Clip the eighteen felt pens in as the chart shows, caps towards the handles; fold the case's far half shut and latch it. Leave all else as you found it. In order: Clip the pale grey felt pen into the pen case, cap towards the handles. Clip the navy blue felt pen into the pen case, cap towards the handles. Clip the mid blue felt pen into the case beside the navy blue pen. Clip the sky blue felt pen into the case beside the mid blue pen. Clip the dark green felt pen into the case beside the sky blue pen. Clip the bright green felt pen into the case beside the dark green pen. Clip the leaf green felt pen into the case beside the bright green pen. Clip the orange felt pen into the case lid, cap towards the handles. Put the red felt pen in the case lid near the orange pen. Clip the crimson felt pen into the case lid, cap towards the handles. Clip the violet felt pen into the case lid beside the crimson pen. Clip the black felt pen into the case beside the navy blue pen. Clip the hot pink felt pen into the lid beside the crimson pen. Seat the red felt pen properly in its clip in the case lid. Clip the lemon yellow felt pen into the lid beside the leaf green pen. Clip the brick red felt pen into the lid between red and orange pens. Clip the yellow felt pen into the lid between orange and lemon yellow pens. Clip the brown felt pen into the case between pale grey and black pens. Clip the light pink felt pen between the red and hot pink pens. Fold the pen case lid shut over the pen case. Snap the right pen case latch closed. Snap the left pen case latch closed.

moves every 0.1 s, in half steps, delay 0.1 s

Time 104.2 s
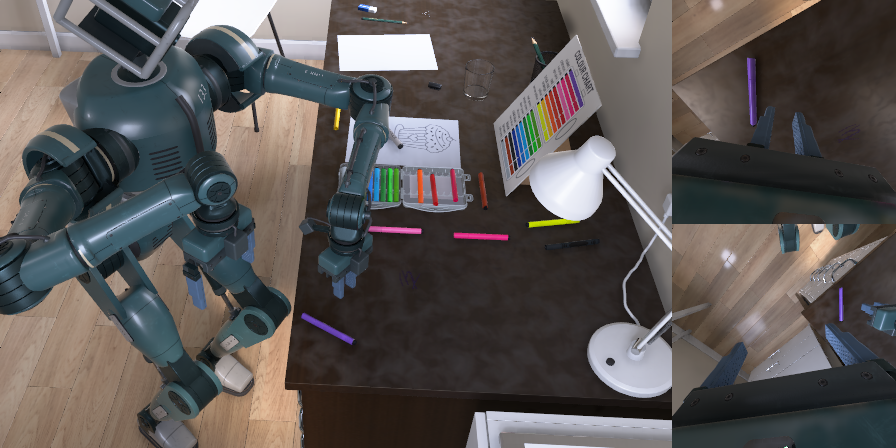C544 R457719446500600500555500584110e391685418 L503778488500600501562500578027e518713560

L462524446498484499500e474516442
L474524463498490499500
L487518479
hold
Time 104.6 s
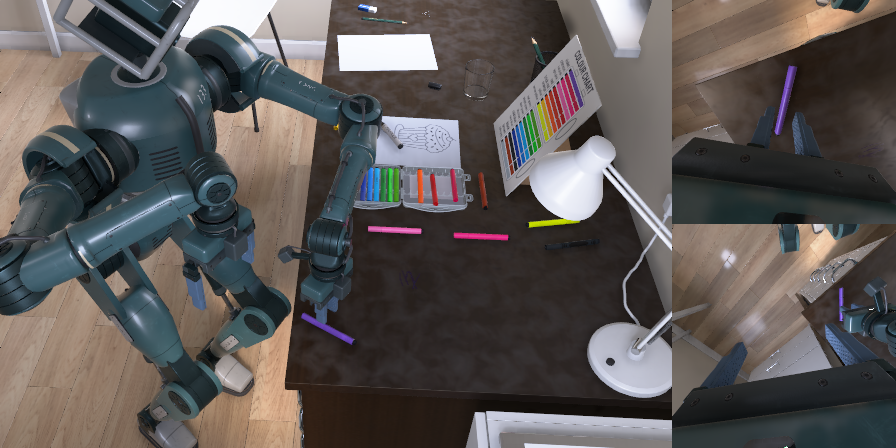C544 R457719446500600500555500584110e391686418 L497783479500600500555500583027e513717552

L498502499500500500500
hold
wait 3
L502498501
hold
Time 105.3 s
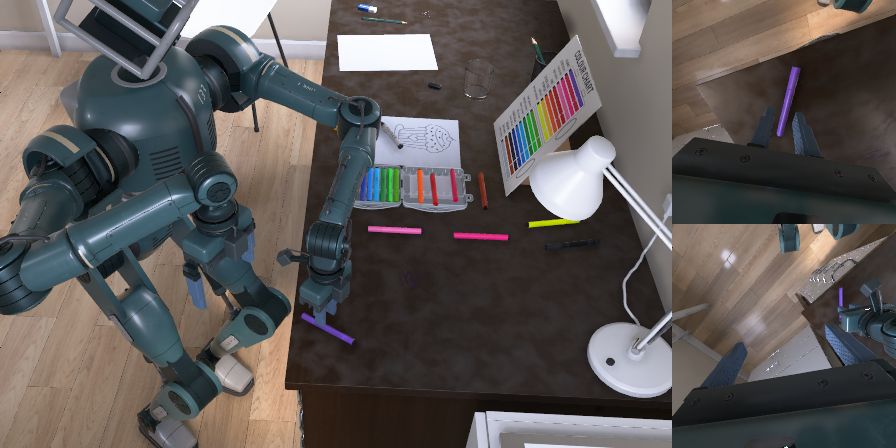C544 R457719446500600500555500584110e391685418 L497783479500600500555500583027e513717551

hold
hold
L510518497500498500500
L519534495
L519544495
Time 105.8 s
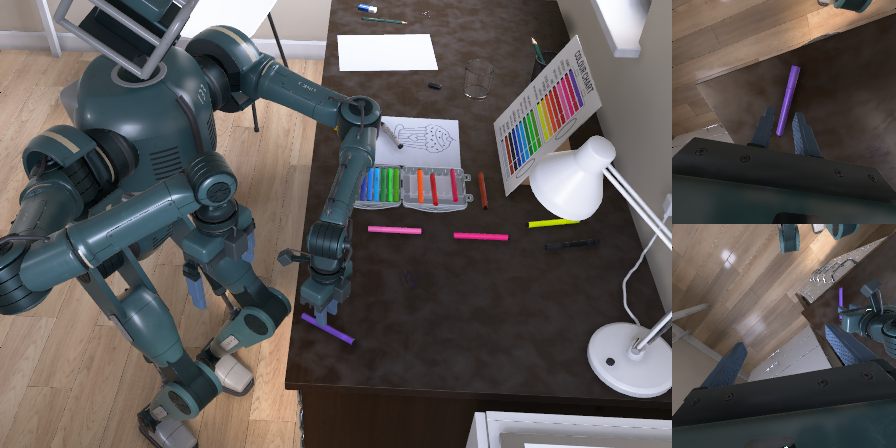C544 R457719446500600500555500584110e391685418 L499786479499600500554500584027e513719551

L517544496498498499500
L510536497
L503520499
L500508500
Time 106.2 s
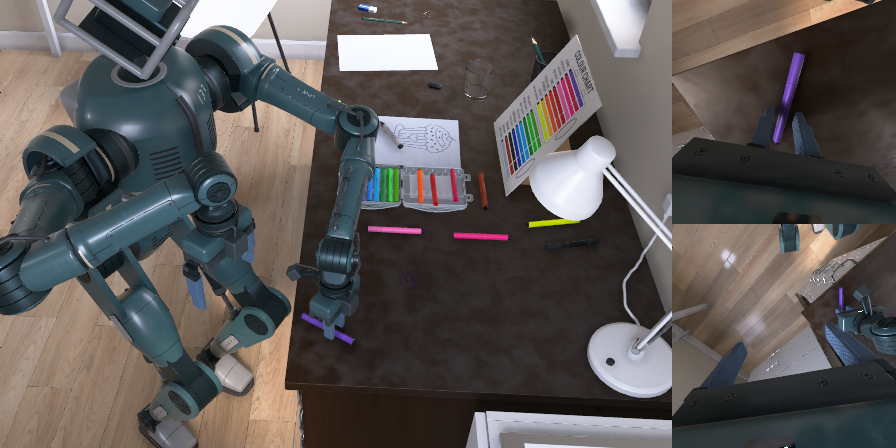C544 R457719446500600500555500584110e391685418 L501794478499600500554501584027e512723551

hold
hold
hold
L500500500500500500480
hold
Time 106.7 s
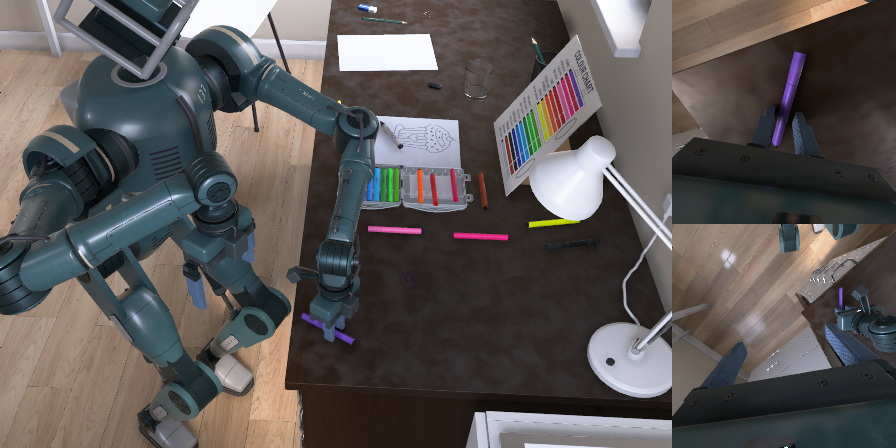C544 R457719446500600500555500584110e391685418 L501794478500600500554501584027e512723551

hold
hold
hold
hold
L501488503
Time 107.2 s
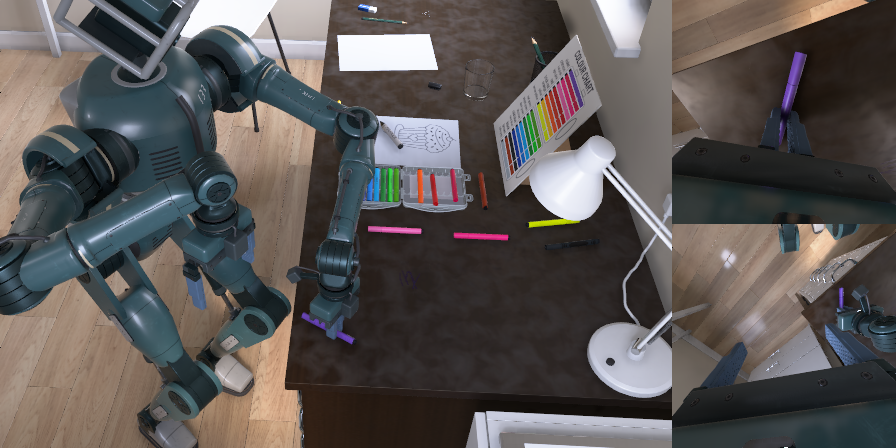C544 R457719446500600500555500584110e391685418 L501794478500600500554501584011e512723551

L506466507500496500500
L520448525500486500500e521466528
L536440556502470501500
L550446579502458501500
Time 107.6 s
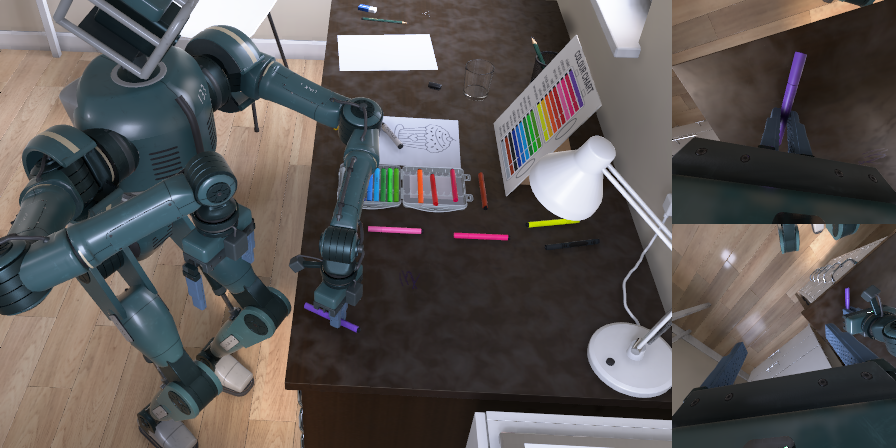C544 R457719446500600500555500584110e391685418 L505784484500600500544500590011e516717558

L557458588500454500500
L560470591500452500500
L561478594502450501500e519482596
L560482596502450501500e512484593
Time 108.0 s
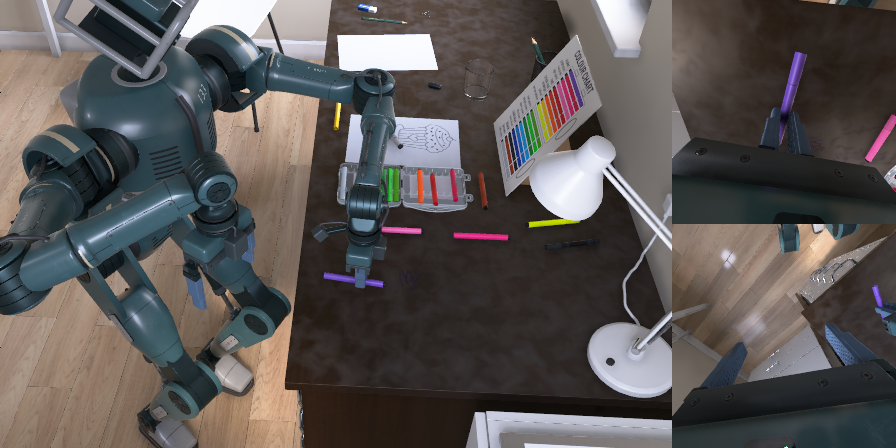C544 R457719446500600500555500584110e391685418 L520776506500600499505501600011e522713578

L562484597502448501500e505488593
L561488594502450501500e499486592
L563490595500450500500
L560490596500450500500
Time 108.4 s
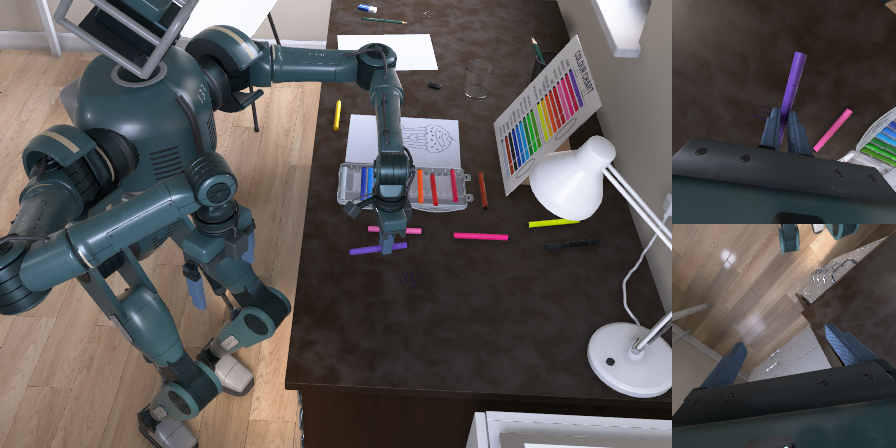C544 R457719446500600500555500584110e391686418 L531774524500600499472501596011e522710598

L561492598502448501500
L560496596502448501500
L561498594500450500500
L562498597500450500500e476492564
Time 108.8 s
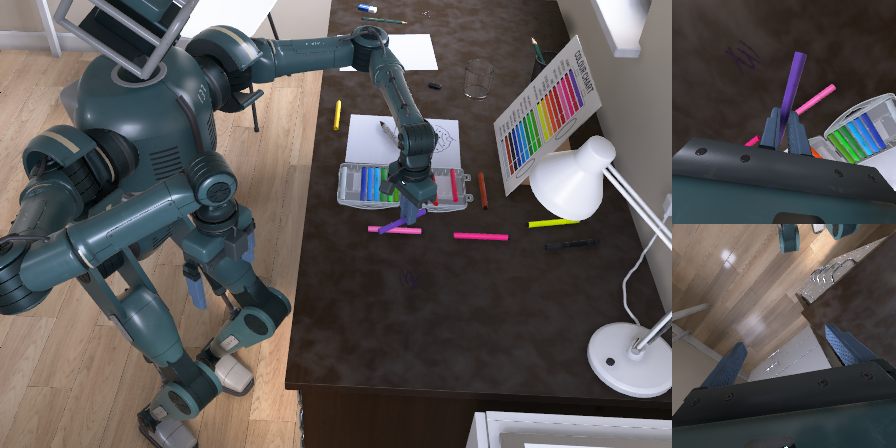C544 R457719446500600500555500584110e391685418 L544773545499600499438500578011e518710615

L562498597500450500500e479488552
L562502597502448501500
L560506596502450501500
L560508596501450498500
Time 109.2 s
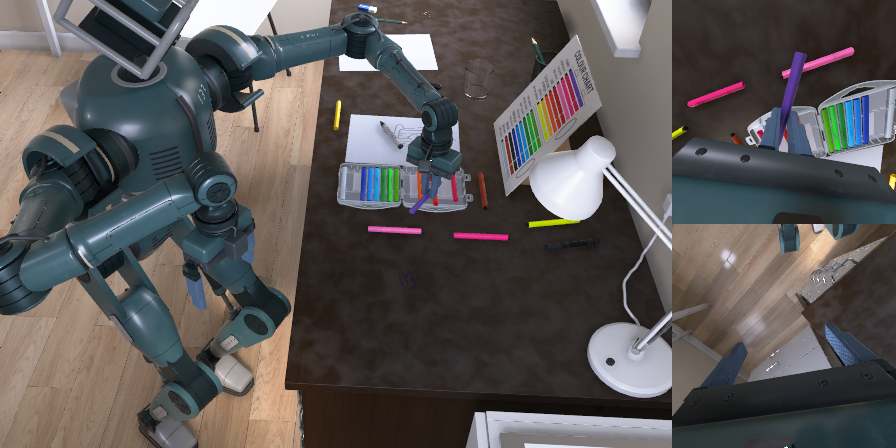C544 R457719446500600500555500584110e391685418 L559773568499600499411499546011e513709625

L560510596501450498500
L556514590500452500500
L551518581500458500500
L540522562501468498500
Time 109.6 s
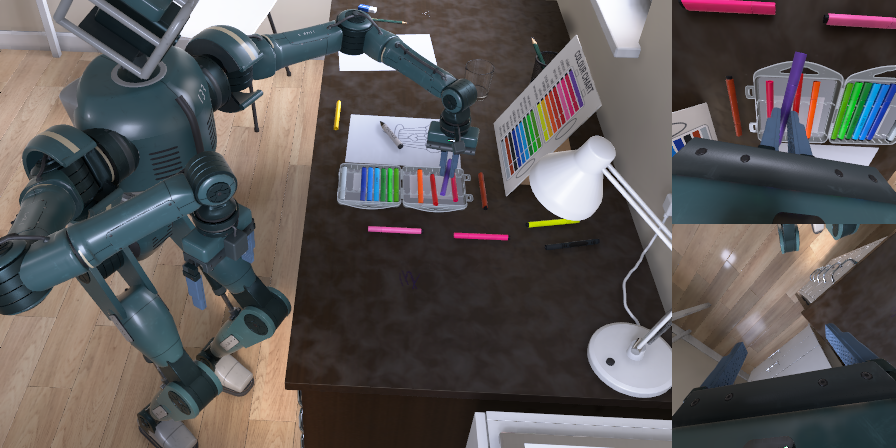C544 R457719446500600500555500584110e391685418 L570776584499600499401499517011e511710629

L526522541501478498500
L514516523503488499500
hold
L502502501
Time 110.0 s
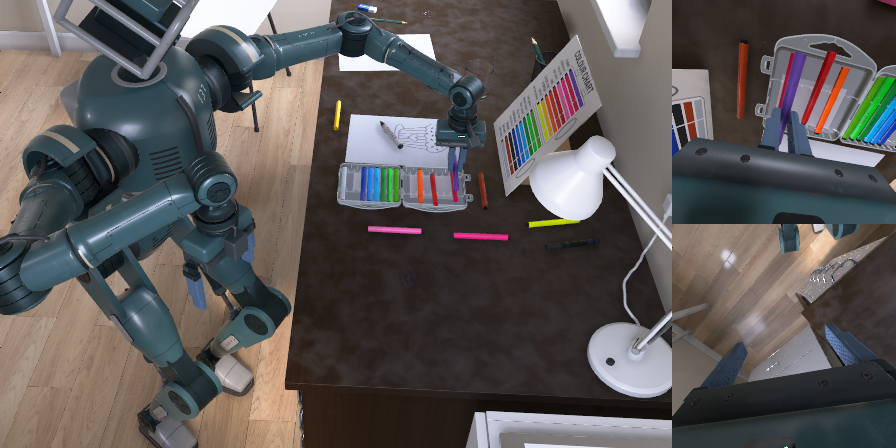C544 R457719446500600500555500584110e391685418 L574779591500600500400500505011e511711629

hold
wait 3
L499500497
hold
hold
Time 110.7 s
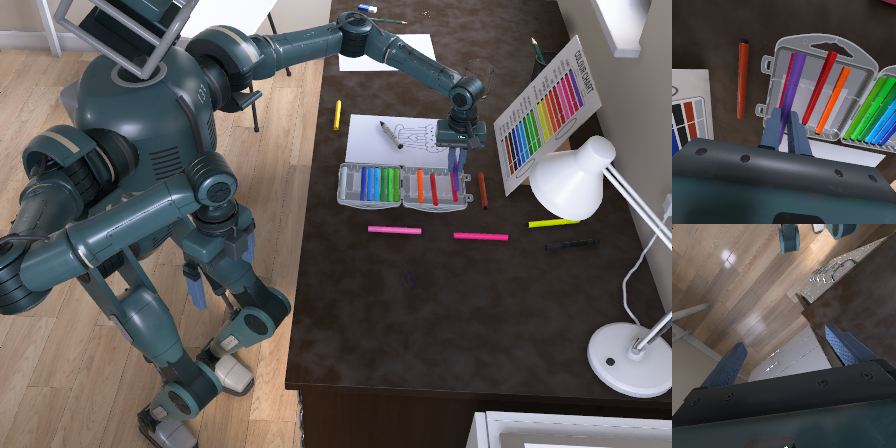C544 R457719446500600500555500584110e391685418 L573780590500600500400500506011e511712629

hold
L500516500
L500532500500498500500
L500536500e506504491
L502532501
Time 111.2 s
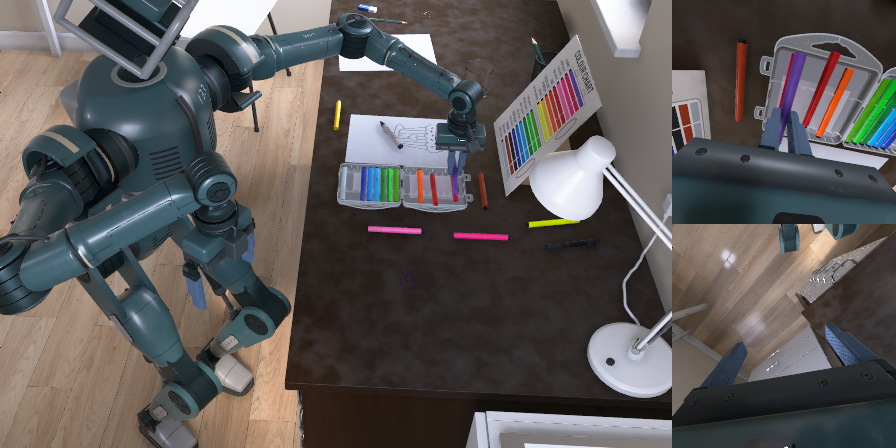C544 R457719446500600500554500584110e391685418 L573785590500600500400500505011e511713628

L502524501
L499522502
L500518500
L500516500
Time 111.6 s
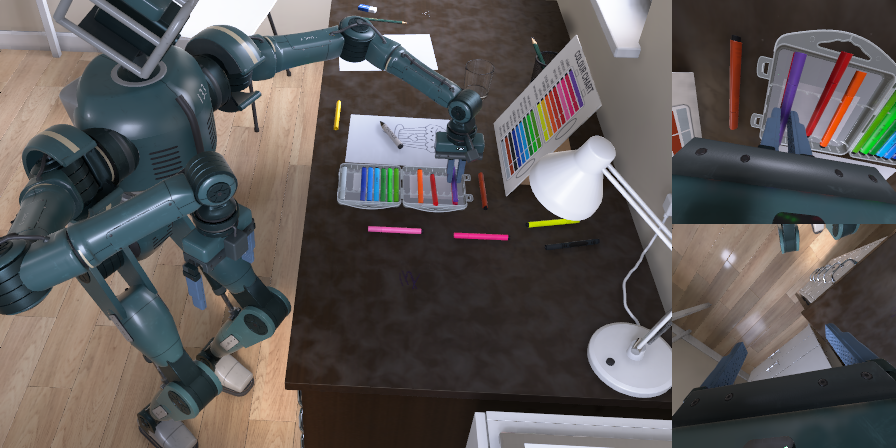C544 R457719446500600500555500584110e391685418 L574790590500600500400500505011e512714627

hold
hold
hold
L500498500
